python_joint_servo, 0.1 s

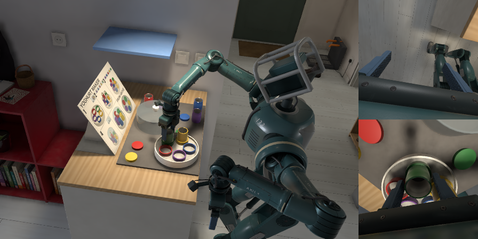R joints 112 19 -117 87 -67 73 -95, 495 -72 94, 0 1 -100, -43 -90 -1, 61. L joints 37 112 -24 129 113 -90 28, 273 396 177, 0 0 -100, 0 -100 0, 110. Torso joints 395. Base. Camera 369 1082 1065, 6 -80 -60, -99 -13 7
right.servo_j([1.951, 0.329, -2.044, 1.510, -1.172, 1.266, -1.666])
right.gripper.move(0.061)
left.servo_j([0.644, 1.954, -0.425, 2.256, 1.966, -1.569, 0.487])
left.gripper.move(0.110)
torso.move(0.395)
base.move(0.000, 0.000, 0.000)

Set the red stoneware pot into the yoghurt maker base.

right.servo_j([1.972, 0.333, -2.029, 1.507, -1.157, 1.293, -1.671])
left.servo_j([0.647, 1.956, -0.427, 2.257, 1.966, -1.568, 0.486])
